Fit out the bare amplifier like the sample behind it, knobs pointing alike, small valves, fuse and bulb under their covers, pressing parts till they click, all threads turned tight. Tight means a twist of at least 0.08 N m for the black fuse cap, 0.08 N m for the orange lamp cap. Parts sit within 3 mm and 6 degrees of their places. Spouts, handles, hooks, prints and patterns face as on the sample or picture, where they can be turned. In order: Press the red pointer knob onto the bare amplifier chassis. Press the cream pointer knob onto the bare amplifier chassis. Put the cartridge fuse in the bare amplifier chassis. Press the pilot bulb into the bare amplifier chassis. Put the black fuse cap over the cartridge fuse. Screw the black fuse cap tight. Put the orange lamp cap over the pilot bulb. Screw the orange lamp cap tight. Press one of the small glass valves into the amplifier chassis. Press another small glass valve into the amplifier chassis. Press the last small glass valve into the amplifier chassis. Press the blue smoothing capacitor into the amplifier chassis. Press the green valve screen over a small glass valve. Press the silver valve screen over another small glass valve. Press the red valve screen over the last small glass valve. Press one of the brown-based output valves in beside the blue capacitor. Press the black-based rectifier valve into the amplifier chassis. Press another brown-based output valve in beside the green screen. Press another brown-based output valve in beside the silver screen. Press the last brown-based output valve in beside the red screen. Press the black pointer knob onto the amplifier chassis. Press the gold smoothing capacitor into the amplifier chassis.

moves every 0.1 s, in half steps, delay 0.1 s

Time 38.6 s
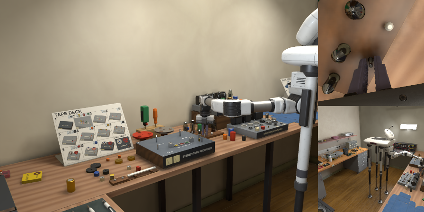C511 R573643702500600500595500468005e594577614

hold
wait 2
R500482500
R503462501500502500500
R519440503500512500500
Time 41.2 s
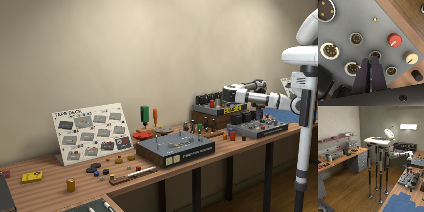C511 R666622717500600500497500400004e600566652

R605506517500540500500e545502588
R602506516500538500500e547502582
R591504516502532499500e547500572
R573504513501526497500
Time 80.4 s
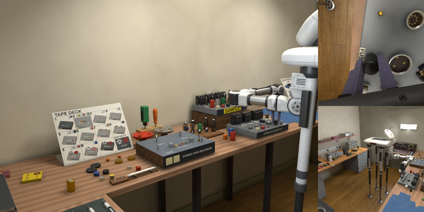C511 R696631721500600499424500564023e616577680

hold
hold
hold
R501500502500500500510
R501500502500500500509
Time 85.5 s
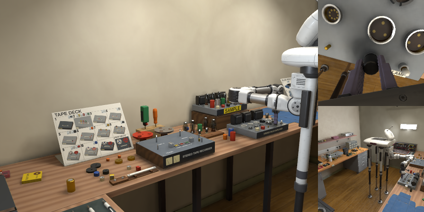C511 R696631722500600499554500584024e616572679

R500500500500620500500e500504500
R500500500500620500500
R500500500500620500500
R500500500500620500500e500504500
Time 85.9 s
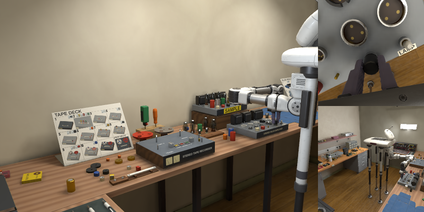C511 R696631722500600500598500518024e616573680

R500500500500622500500
R500500500500622500500
R500498500500620500500e500502500
R500498500500620500500
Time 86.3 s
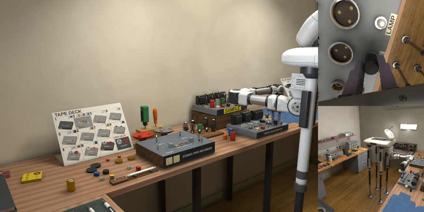C511 R696631722500600499580499440024e616575680

R498498501500620500500
R498498501500620500500e500506500
R498498501500620500500
R498498501500620500500e503498501
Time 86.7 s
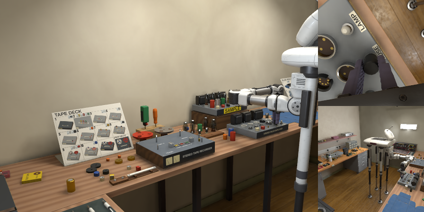C511 R696632722500600500510499401024e616576680

R498498501500620500500
R498498501500620500500e501500502
R498498501500620500500
R498498501500620500500e500500500
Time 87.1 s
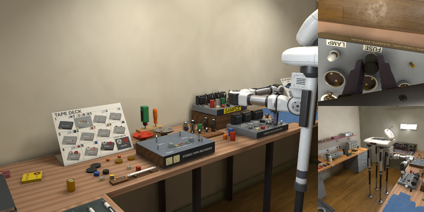C511 R696632721500600500434500425024e616577680

R498498501500620500500
R498498501500620500500e500496500
R498498501500620500500
R498498501500622500500e500498500
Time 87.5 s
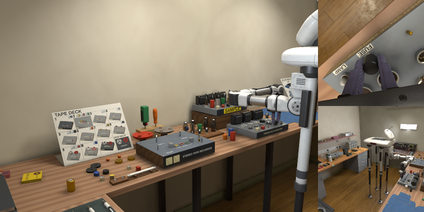C511 R696632721501600499400501498024e616577680

R499498503500622500500
R499498503500620500500e497498499
R501498502500594500500
R500498500500552500500
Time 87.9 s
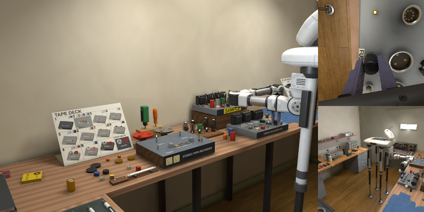C511 R696632721500600499430501572024e616578680

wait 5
R501496502
hold
hold
R500496500500500500510
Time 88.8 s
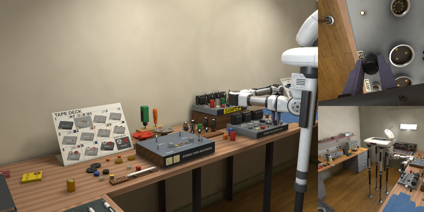C511 R696632721500600499440501580024e616578680

R500496500500500500509
hold
hold
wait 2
R500500500500476500500
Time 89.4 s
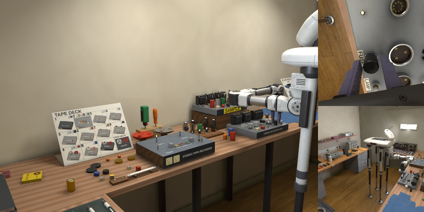C511 R696631722500600499440501580033e616578680

R500500500500432500500
R500500500500396500500e500496500
R500502500500382500500
R500500500500380500500e500492500
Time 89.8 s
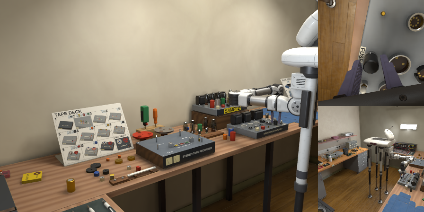C511 R696631722500600499410501543033e616578680

R500500500500378500500
R500500500500378500500e501494502
R500500500500380500500
R500500500500380500500e499494498
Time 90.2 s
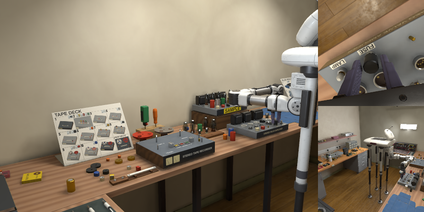C511 R696631722501600499408500462033e616577680

R500500500500380500500
R500500500500380500500e500494500
R500500500500380500500
R500500500500380500500e503492501
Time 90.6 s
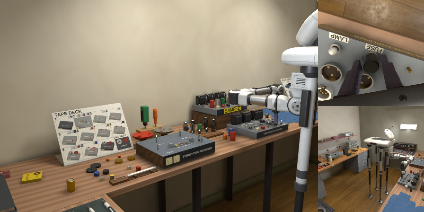C511 R696631722501600500465500406033e616576680

R500502500500380500500
R500500500500380500500e500494500
R500498500500380500500
R500500500500380500500e500490500
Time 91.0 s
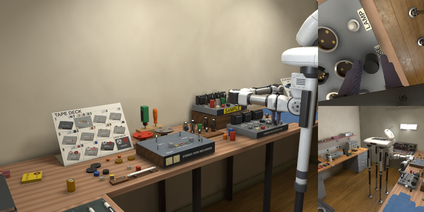C511 R696631722500600500545500411033e616575680

R500500500500380500500
R500500500500380500500
R500500500499380498500e499492498
R500500500499378498500
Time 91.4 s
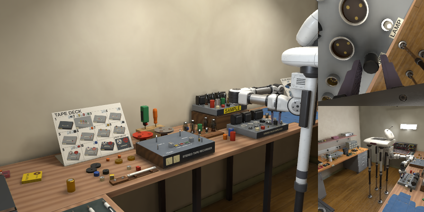C511 R696631722500600500596500472033e616574680

R500500500500378500500
R500498500500380500500
R500500500500380500500e500492500
R500500500500380500500
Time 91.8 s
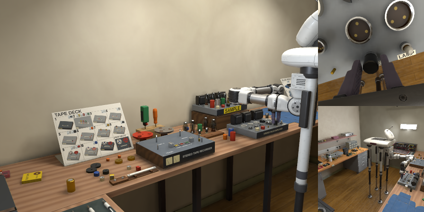C511 R696631722500600500585500552033e616573680

R500500500500380500500e503488501
R500500500500404500500
R500500500500448500500
R500500500
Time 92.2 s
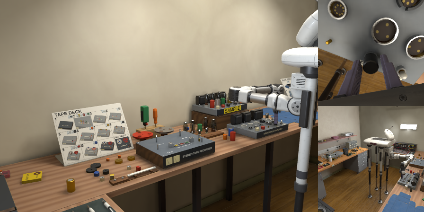C511 R696631722500600500530500596033e616571680

hold
R500500500500500500494
hold
hold
hold
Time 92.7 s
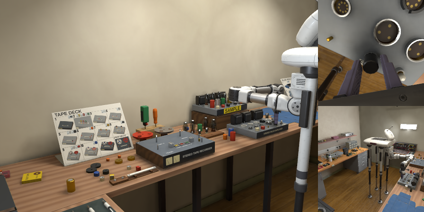C511 R696631722500600500527500596031e616571680

R500500500500500500494
hold
R500500500500500500494
hold
R500500500500524500500
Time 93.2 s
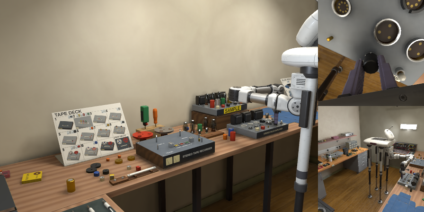C511 R696631722500600500527500596024e616571680

R500500500500568500500e500500500
R500500500500602500500
R500500500500616500500
R500500500500618500500e500506500
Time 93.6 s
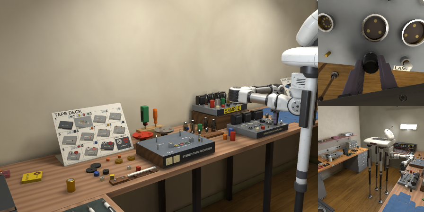C511 R696631721500600500569500573024e616572680

R500500500500618500500
R500500500500618500500
R500500500500618500500e500504500
R500500500500618500500
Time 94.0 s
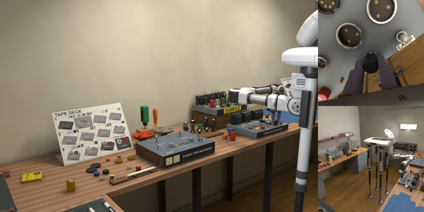C511 R696631721500600500600500500024e616574679

R500500500500618500500
R501500502500618500500e503504503
R500500500500618500500
R500500500500618500500
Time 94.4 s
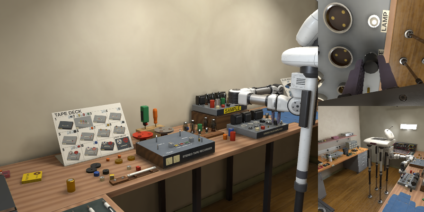C511 R696631721501600500569499428024e616575679

R500500500500618500500e500506500
R500500500500594500500
R500500500500552500500
hold
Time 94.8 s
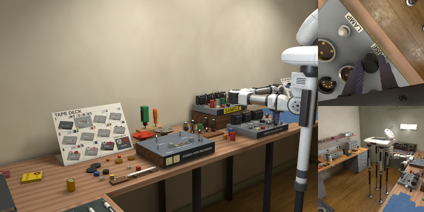C511 R696631722501600500506500400024e616576679

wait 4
R500502500
hold
hold
R500502500501530502500
R500502500501554502500
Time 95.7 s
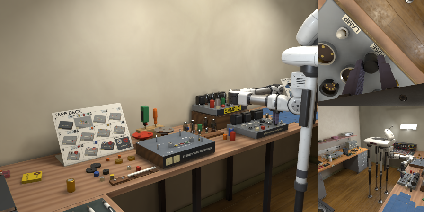C511 R696631722501600499503499400023e616576680

R500502500500546500500
R500502500500522500500
hold
hold
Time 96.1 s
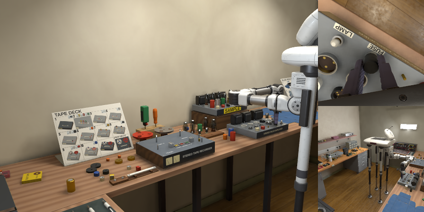C511 R696631722500600500478500402024e616577680

R500502500500502500510
hold
hold
hold
hold
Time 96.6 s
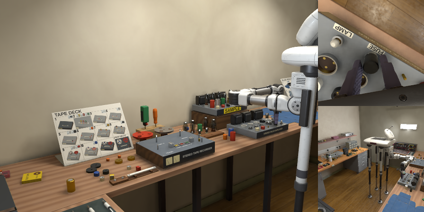C511 R696631722500600500477500403034e616577680

hold
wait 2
R500480500
R496460500e496472495
R474444494500496500500
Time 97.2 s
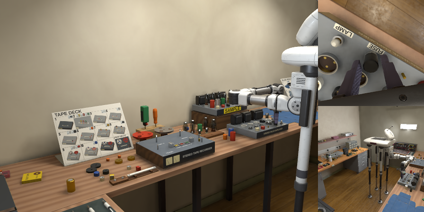C511 R696629722500600500477500403034e616576680

R446440484500494500506
R420442475500494500500
R405448470500494500500e446480416
R397456471500492500500e447484407
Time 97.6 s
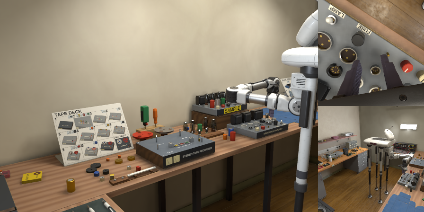C511 R684618718500600500480500402034e610571672

R395460470500492500500e452470399
R394466468498492501500e458460394
R391470467498492501500e467464395
R391476467500492500500e473488399
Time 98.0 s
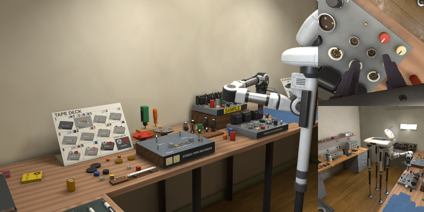C511 R663610712500600500486500401040e600565652

R391482467500494500500e477502401
R389488468500494500500e487480401
R389494468498492501500e493474404
R389502468498492501500e495496414
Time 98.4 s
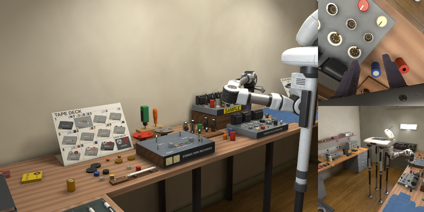C511 R641607706501600500491500400040e595563632

R391512467500492500500e497518424
R394530468500492500500e498528432
R397544471501492502500e499532435
R409562475501494502500e500540448
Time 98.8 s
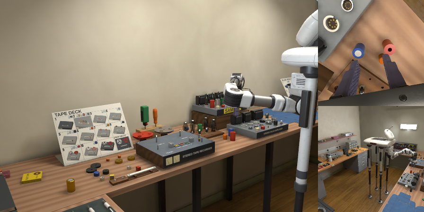C511 R620610700501600500496500400040e595564615

R424578477501494502500e501544456
R446590484500492500500e501546471
R465592489500492500500
R482578494
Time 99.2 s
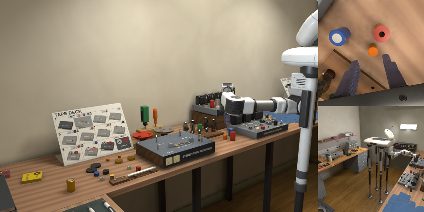C511 R606626696501600500501500400040e595573606

R492560497499496503500
R497532499
hold
hold
